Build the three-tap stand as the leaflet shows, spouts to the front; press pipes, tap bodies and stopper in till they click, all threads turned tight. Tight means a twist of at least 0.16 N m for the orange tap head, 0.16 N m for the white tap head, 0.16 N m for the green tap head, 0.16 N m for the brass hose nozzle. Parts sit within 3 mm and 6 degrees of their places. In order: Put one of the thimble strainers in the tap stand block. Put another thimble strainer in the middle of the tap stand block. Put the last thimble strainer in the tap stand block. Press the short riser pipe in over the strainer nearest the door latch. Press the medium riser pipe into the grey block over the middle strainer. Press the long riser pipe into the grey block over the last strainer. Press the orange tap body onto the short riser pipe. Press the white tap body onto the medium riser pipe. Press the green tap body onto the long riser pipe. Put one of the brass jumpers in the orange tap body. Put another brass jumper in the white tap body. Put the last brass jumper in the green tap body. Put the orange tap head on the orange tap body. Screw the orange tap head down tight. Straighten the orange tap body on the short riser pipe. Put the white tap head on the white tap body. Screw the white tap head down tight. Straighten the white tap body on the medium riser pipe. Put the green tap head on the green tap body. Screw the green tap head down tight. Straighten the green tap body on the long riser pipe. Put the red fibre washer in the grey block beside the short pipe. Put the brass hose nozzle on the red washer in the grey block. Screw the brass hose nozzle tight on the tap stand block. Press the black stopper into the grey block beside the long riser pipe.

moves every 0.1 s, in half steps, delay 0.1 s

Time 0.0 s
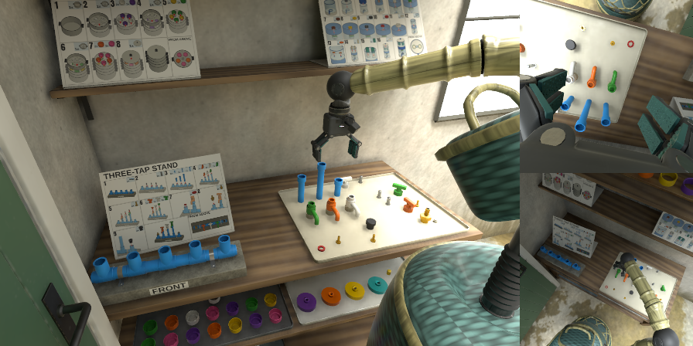C529 R558607465500600500401500484112e659523403

hold
R504498486
R514494466
R525488440
R533486418e548482450
R537484408e560488453
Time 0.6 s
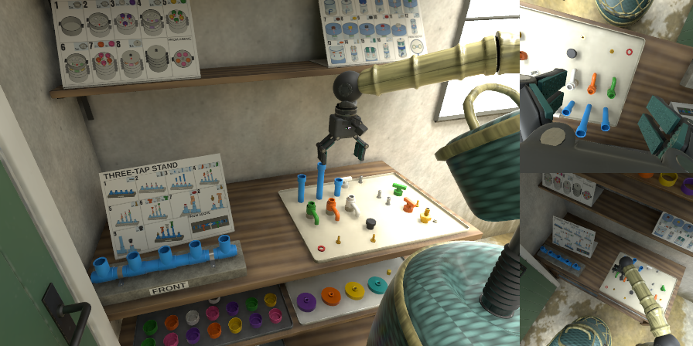C529 R562605456500600501401500484112e663520398

R539484404e580510477
R539486404e594534507
R539486412e590542519
R533488428e568534517
R523490444e548530516
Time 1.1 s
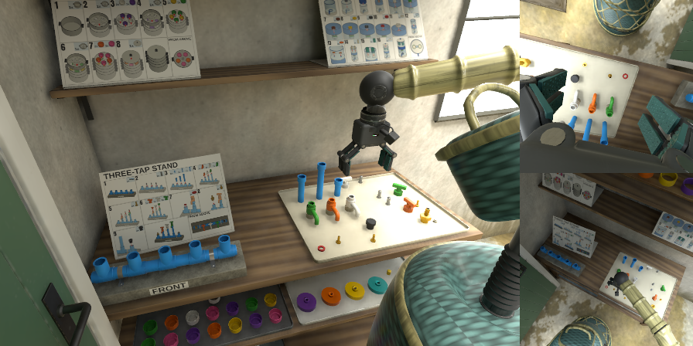C529 R573601431500600501401500484112e684524393

R510496468e528522516
R504500490e510512512
Re500504506
R498498498
hold
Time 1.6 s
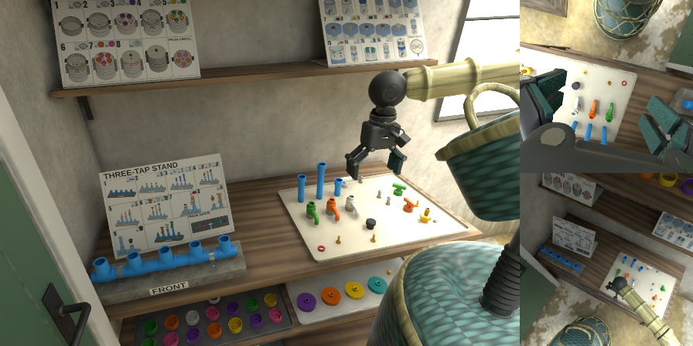C529 R575600425500600500401500484112e691529395

hold
hold
B500500504
B500500510
B500500516
B500500523
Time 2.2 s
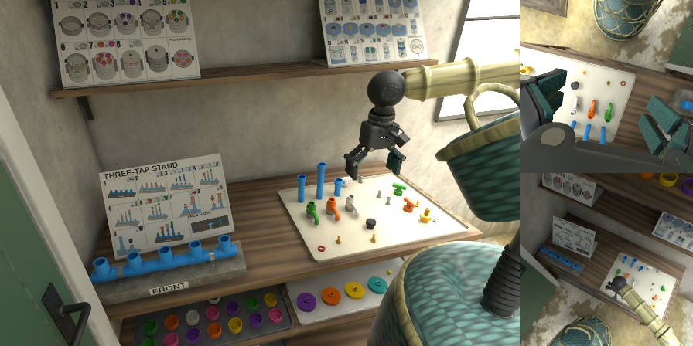C529 R573600425500600500402500482112e689529398

R498500500 B500500530
B500500535
R496500500 B500500541
B500500547
B500500552
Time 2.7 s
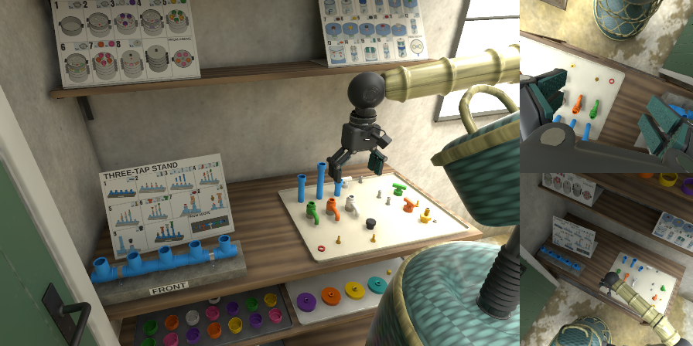C529 R558600422500600500405500470112e675528411

B500500557
B500500562
B500500567
R498500498 B500500571
B500500574
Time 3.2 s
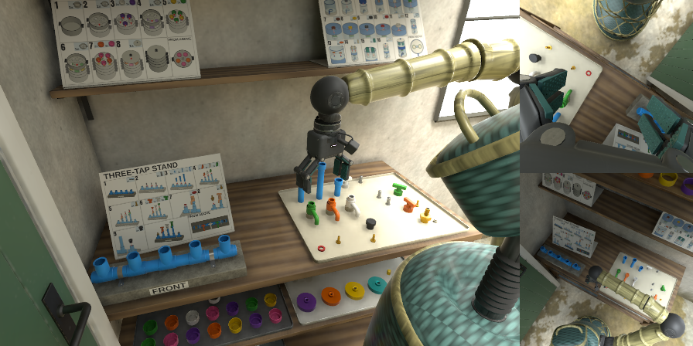C529 R535600413500600500413500451112e654528425

B500500576
B500500579
B500500582
B500500583
B500500584
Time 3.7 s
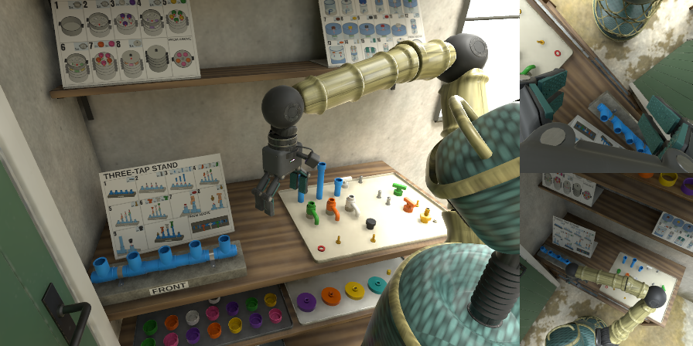C529 R504600390500600500433500426112e609528441

B500500585
B500500585
B500500584
B500500583
B500500582
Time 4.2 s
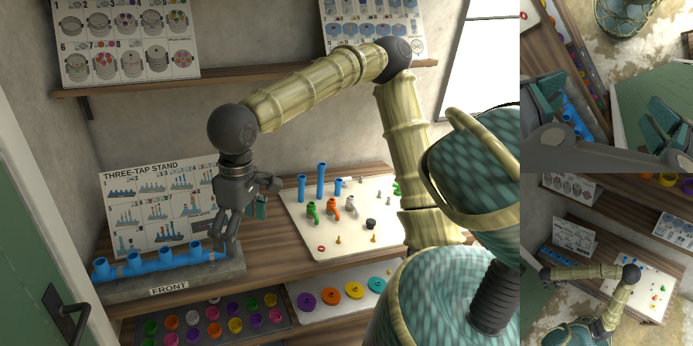C529 R485600362500600500457500410112e574528441

B500500580
B500500577
B500500574
B500500571
B500500567
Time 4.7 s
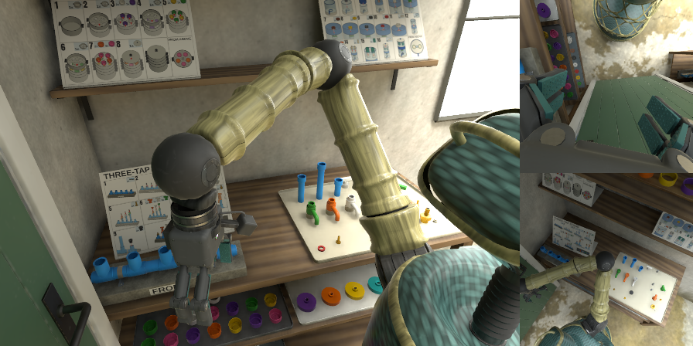C529 R473600326500600500489500401112e530528428

B500500563
B500500559
B500500554
R500500500 B500500548
B500500542
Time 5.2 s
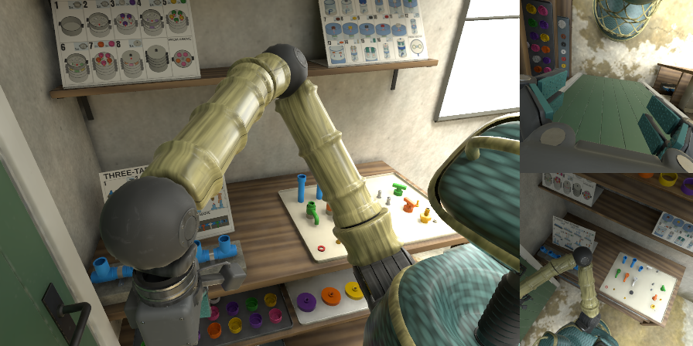C529 R472600299500600500511500401112e505528412

B500500536
B500500530
B500500524
R500500502 B500500518
B500500512
